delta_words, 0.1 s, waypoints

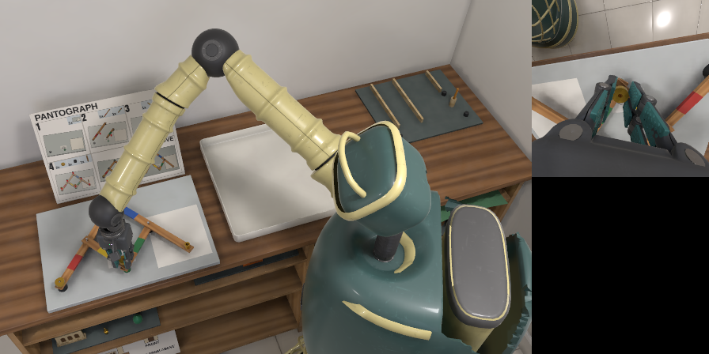R -392 1415 843, -1 100 0, -99 -1 11, 23. Base. Camera 1497, 1 78 63, 100 -1 0

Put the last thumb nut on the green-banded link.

R down 9 tipaway 0 close 8 B500500501
